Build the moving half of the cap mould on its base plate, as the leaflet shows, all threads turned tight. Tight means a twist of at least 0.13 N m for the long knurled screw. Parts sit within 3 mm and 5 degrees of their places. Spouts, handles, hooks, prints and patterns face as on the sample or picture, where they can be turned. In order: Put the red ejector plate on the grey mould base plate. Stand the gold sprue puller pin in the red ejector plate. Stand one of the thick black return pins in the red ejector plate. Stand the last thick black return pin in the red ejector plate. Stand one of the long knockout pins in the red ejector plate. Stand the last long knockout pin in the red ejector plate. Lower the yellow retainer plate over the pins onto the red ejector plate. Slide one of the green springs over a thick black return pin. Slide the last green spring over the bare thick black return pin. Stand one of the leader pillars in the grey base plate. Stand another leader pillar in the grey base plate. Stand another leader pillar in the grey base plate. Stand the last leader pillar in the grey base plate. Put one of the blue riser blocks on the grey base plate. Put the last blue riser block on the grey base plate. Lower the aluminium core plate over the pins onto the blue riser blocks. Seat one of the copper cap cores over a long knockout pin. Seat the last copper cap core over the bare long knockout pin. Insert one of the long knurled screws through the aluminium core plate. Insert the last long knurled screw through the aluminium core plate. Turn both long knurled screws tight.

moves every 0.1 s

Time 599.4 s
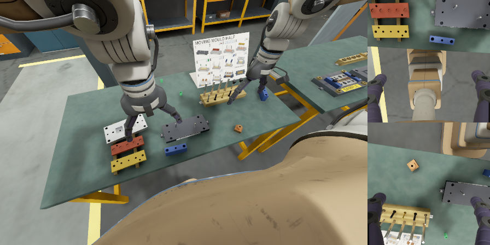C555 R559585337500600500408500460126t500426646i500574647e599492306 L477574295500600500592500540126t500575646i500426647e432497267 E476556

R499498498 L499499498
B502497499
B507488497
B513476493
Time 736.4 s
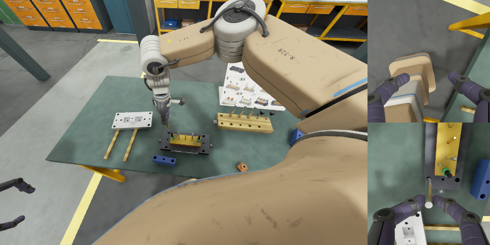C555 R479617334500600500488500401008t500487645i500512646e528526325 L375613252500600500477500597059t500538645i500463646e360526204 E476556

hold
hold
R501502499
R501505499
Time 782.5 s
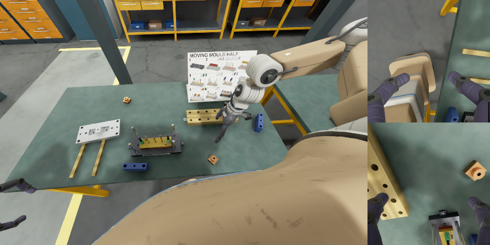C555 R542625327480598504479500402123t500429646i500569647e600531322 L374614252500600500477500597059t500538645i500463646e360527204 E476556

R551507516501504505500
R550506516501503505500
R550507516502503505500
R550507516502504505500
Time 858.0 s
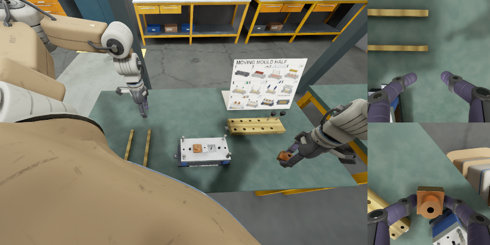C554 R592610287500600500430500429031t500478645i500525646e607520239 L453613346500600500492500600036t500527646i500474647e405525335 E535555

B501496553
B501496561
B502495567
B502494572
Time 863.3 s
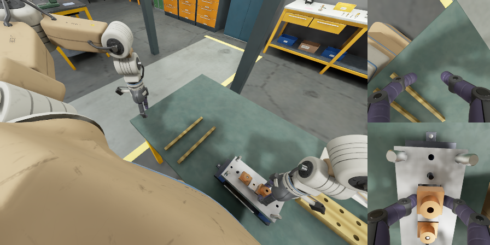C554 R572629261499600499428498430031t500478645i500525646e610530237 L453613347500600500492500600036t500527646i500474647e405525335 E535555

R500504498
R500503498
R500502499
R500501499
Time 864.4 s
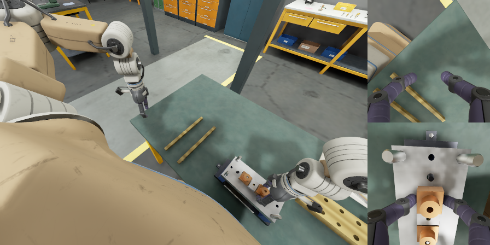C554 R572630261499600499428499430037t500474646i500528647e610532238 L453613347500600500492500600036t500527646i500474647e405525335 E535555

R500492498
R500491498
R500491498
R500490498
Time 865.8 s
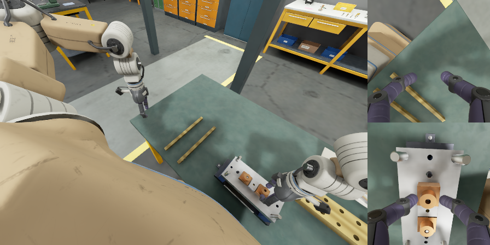C554 R572625261499600499428499430032t500475646i500524646e611528237 L453613347500600500492500600036t500527646i500474647e405525335 E535555

Rt500503500i500498500
Rt500508498i500488497
Rt500508498i500488497
Rt500502499i500497499
R500499499t500502500i500499500
hold
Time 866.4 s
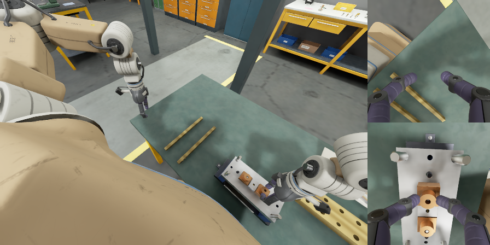C554 R572625261499600499428499430023t500479645i500518646e611528237 L453613347500600500492500600036t500527646i500474647e405525335 E535555

R500501499i500498500
R500504499
R500505498t500501500i500499500
R500506498
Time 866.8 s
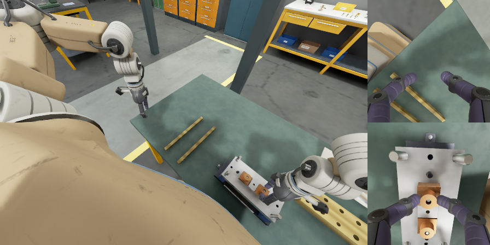C554 R572626261499600499428498430023t500480646i500519646e611529237 L453613347500600500492500600036t500527646i500474647e405525335 E535555

R500506498i500499500
R500505499t500500499
R500505499
R500506499i500500501
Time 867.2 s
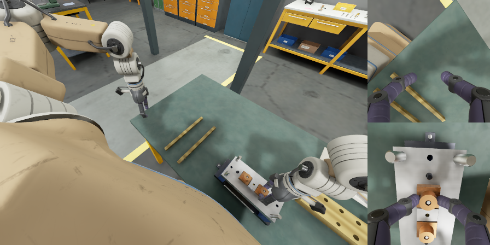C554 R571628261499600499428498430024t500478645i500519645e611531237 L453613347500600500492500600036t500527646i500474647e405525336 E535555

R501506499t500502500i500499501
Rt500505500i500495500
Rt500509498i500489498
Rt500510497i500486497
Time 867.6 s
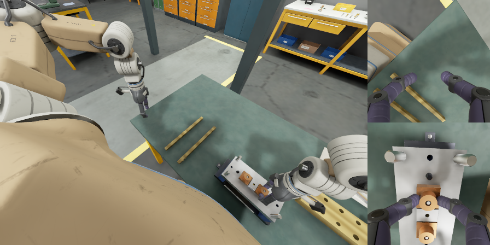C554 R572628261499600499428498430022t500480645i500519644e611531237 L453613347500600500492500600036t500527646i500474647e406525336 E535555

R500505499t500507498i500490498
R500502499t500501500i500497500
R500498499t500498500i500501500
R500496499t500496500i500504500
R500494498i500503500
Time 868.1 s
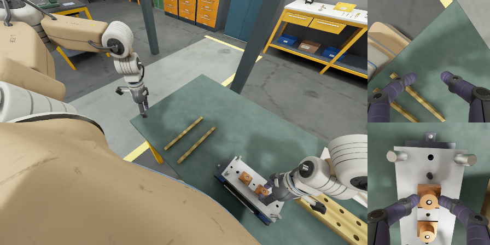C554 R571627261499600499428498430027t500477645i500521645e611530237 L453613347500600500492500600036t500527646i500474647e405525335 E535555

R500488498
R500481498t500498500e500483498
R502477498t500498501i500502501
R507476496i500503502
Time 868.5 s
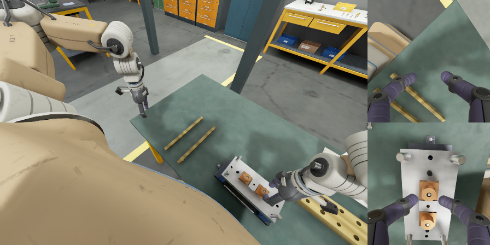C554 R572619261499600499428499430031t500475646i500523645e611524236 L453613347500600500492500600036t500527646i500474647e405525335 E535555

R522479491500499500500
R538485486500498500500t500499500i500502501
R547491483500498500500
R549496482500498500500
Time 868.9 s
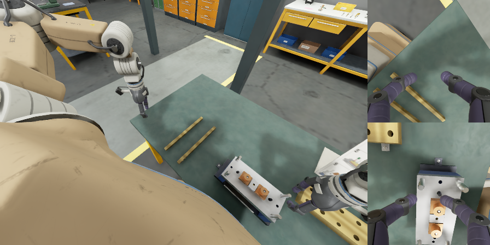C554 R589614255499600499430499429035t500474646i500525647e619520222 L453613347500600500492500600036t500527646i500474647e405525335 E535555

R550499482
R550501481500498499500e513499462
R550502482500498499500
R551502482500498499500
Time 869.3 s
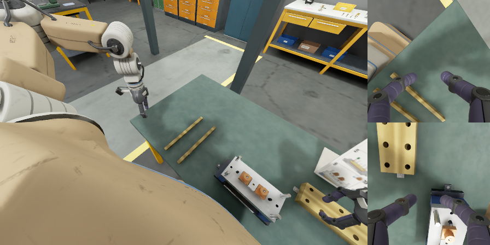C554 R611615247499600499432499427035t500474646i500525647e625520204 L453613347500600500492500600036t500527646i500474647e405525335 E535555

R551503482500498499500
R550504482500497499500
R550505482
R549505482500498499500
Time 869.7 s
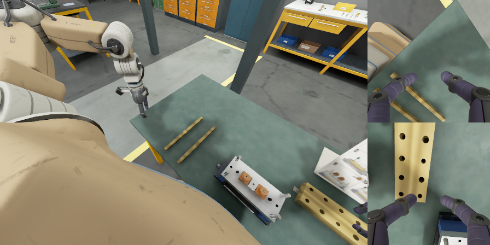C554 R633617240499600499434498425035t500474646i500525647e627523193 L453613347500600500492500600036t500527646i500474647e405525336 E535555

R549505482501498499500
R549506483501498498500
R549506483500498498500
R547507483500497499500e501512510
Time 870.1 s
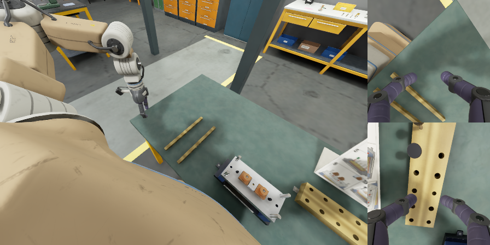C554 R654620232499600500436499423035t500474646i500525647e627526191 L453613347500600500492500600036t500527646i500474647e405525336 E535555

R542507486e500515516
R537508488e501517520
R527508491500499498500e499515519
R517510494
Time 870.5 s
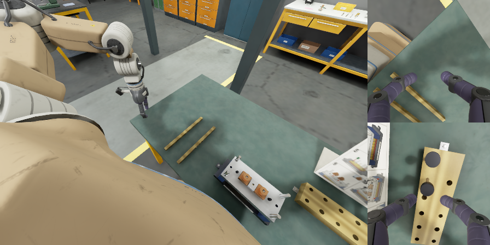C554 R669625227499600500438500422035t500473646i500525647e627533197 L453613347500600500492500600036t500527646i500474647e404526336 E535555

R508512498500499499500
R501513500
R498512499
R498511499
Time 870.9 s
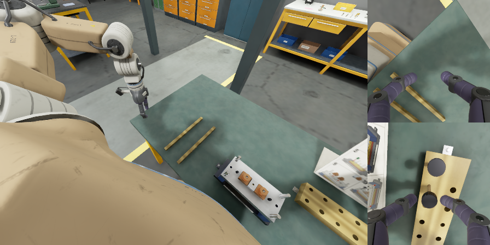C554 R670631226500600500438500421035t500473646i500525647e627537201 L453613347500600500492500600036t500527646i500474647e405525336 E535555

R499506499
hold
hold
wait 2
R498498500
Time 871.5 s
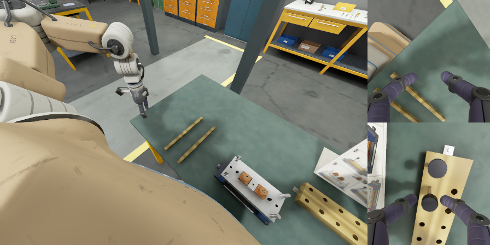C554 R670632226500600500438500421035t500473646i500525647e627538201 L453613347500600500492500600036t500527646i500474647e405525336 E535555

R497498500
R497498500
hold
hold
R498499499t500506500i500495500
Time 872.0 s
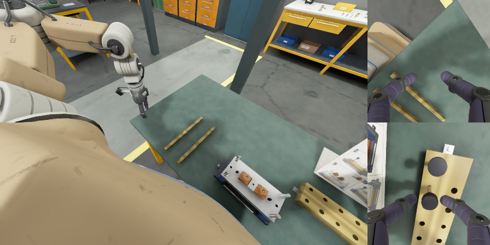C554 R670632227500600500438500421035t500474646i500525647e627538201 L453613347500600500492500600036t500527646i500474647e405525336 E535555

Rt500511500
R498499498t500507500i500495500
Rt500505500i500495500
Rt500501500i500495500
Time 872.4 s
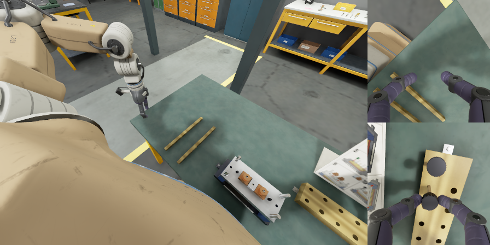C554 R670632226500600500438500421022t500482646i500520647e627538201 L453613347500600500492500600036t500527646i500474647e405525336 E535555

Rt500504499i500495498
Rt500512495i500484493
Rt500519491i500474487
Rt500520491i500473487
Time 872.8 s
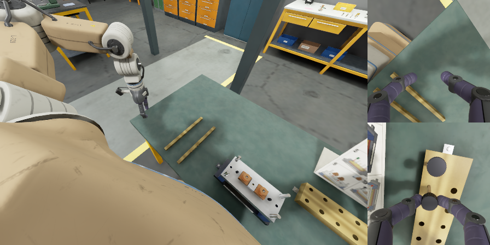C554 R670632226500600500438500421018t500484645i500518646e627538201 L453613347500600500492500600036t500527646i500474647e405525336 E535555

Rt500520491i500472487
R498497499i500471486
R498489499
R498481499
R497476500
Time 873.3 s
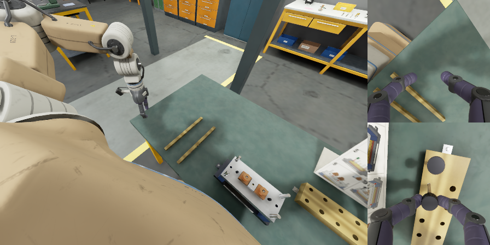C554 R669628226500600500438500421017t500484645i500518646e627536199 L453613347500600500492500600036t500527646i500474647e404525336 E535555

R493476502500499500500
R479481509500498500500
R465488516500497500500
R456490521500496501500
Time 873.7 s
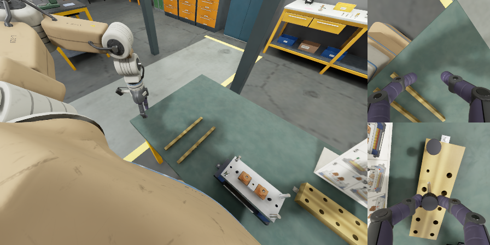C554 R661621231501600500441500420017t500484645i500518646e627530194 L453613347500600500492500600036t500527646i500474647e405525336 E535555

R452489523500495501500
R451488524500495500500
R451488524500495501500e499492509
R451487525500495501500e497486518
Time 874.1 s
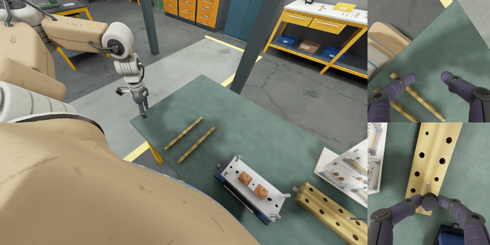C554 R641617241501600500447501415017t500484645i500518646e627527193 L453613347500600500492500600036t500527646i500474647e405525336 E535555

R451487526500495501500e496486523
R452487526500495501500e495489527
R452487526500495501500e492486532
R452487526500496501500e490484533
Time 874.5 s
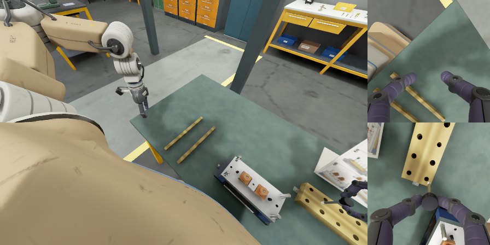C554 R621611253501600500453501412017t500484645i500518646e625521204 L453613347500600500492500600036t500527646i500474647e405525336 E535555

R453487525500496501500
R453488526500495501500
R453489526500495501500e480486539
R453490525500495501500e477485538
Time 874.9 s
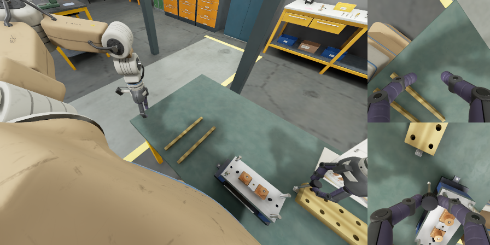C554 R600606266500600500460500409017t500484645i500518646e619515220 L453613347500600500492500600036t500527646i500474647e405525335 E535555

R453491524500495501500e476491536
R452492523501496501500e473495536
R451493522501496500500
R452495520500495500500
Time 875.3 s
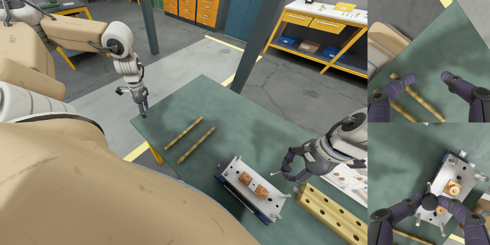C554 R580603277501600500466500406017t500484645i500518646e607512236 L453613347500600500492500600036t500527646i500474647e405525335 E535555

R450497518500495501500
R451500514501496501500
R453502510501496501500
R460505505500496500500
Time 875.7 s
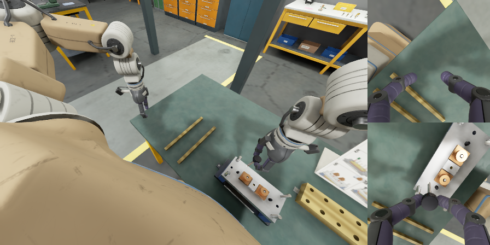C554 R558604284500600500472500404017t500484645i500518646e593513248 L453613346500600500492500600036t500527646i500474647e405525335 E535555

R468507501500497500500
R481509499
R491509498
R498505498
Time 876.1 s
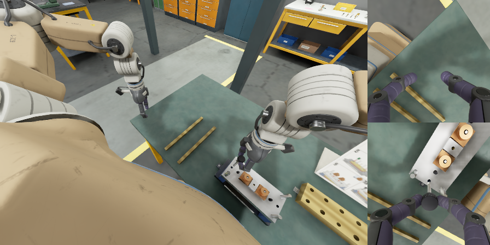C554 R549608285500600500475500403017t500484645i500518646e587516253 L453613346500600500492500600036t500527646i500474647e406525335 E535555

R500501498
hold
hold
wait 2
R502499497
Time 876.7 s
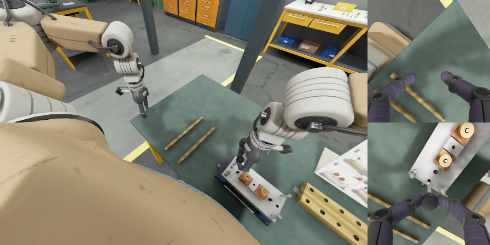C554 R549608285500600500475500403017t500484645i500518646e587516254 L453613346500600500492500600036t500527646i500474647e405525335 E535555

hold
R502499498
hold
hold
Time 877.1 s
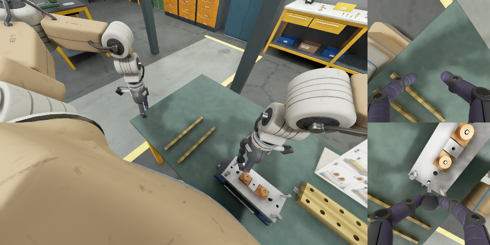C554 R549609285500600500475500403017t500484645i500518646e587517253 L453613346500600500492500600036t500527646i500474647e405525335 E535555

hold
R499501498
R499503498
R499504499
R500504499
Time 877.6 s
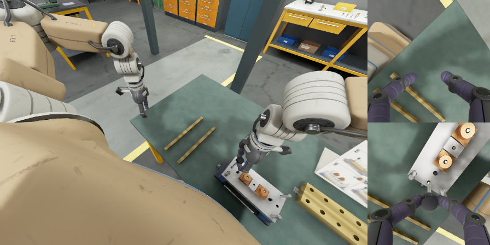C554 R549610285500600500475500403017t500484645i500518646e587518254 L453613346500600500492500600036t500527646i500474647e405525335 E535555

R500505498
R500505498
R501505499500499501500
R501505499
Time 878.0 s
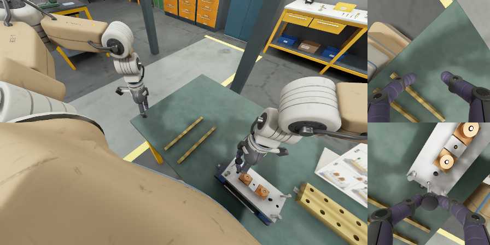C554 R549613285500600500476499403017t500484645i500518646e587520254 L453613346500600500492500600036t500527646i500474647e405525335 E535555

hold
hold
R500499498
hold
R501500498
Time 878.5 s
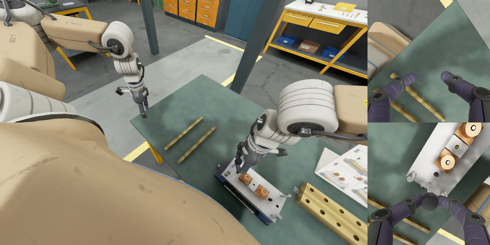C554 R549614285499600500476500403017t500484645i500518646e587520254 L453613346500600500492500600036t500527646i500474647e405525335 E535555

R501508498
R500517498
R500519498
R500517499
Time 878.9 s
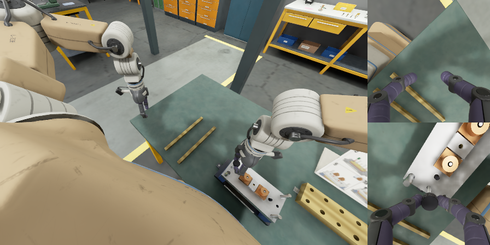C554 R549620284499600499476499403017t500484645i500518646e587525255 L453613346500600500492500600036t500527646i500474647e405525335 E535555

R500517499
R500517498e496510503
R500512498
R500507498
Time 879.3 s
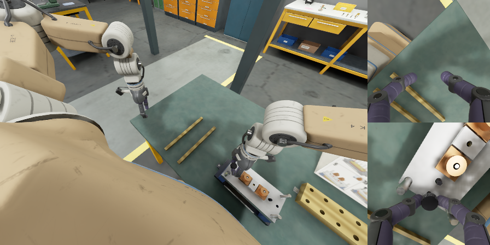C554 R549628285499600499476499403017t500484645i500518646e585530256 L453613346500600500492500600036t500527646i500474647e405525335 E535555

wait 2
Rt500520490
hold
Rt500516493i500478491
Rt500505498i500492498
Rt500499500i500501500
Rt500497500i500503500
Rt500495500i500505500
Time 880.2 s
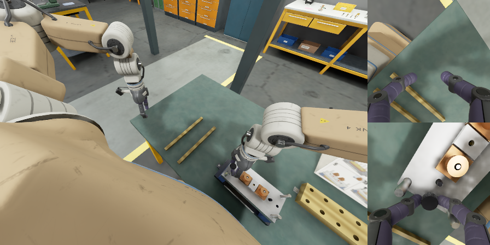C554 R549629285499600500476499403022t500482646i500520646e585530256 L453613346500600500492500600036t500527646i500474647e405525335 E535555

Rt500492500i500507500
Ri500505500
Ri500502500
hold
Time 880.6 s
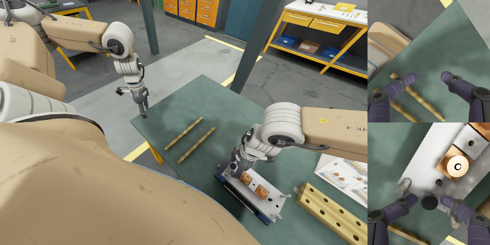C554 R549629285499600500476499403035t500474646i500526646e585530256 L453613346500600500492500600036t500527646i500474647e405525335 E535555

hold
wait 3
R500492498
R500483498
R501478499
